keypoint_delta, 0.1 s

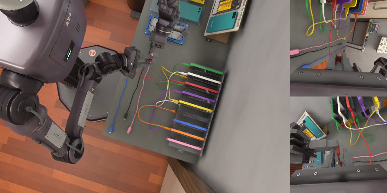R 7 1177 279, 77 61 20, -24 57 -78, 23. L 34 1173 280, -25 57 -78, -17 -82 -55, 16. Base. Camera 1334, 0 99 10, 100 0 0

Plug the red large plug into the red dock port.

R500500500494513481506487517 L500500500503513509498487491 B500500500
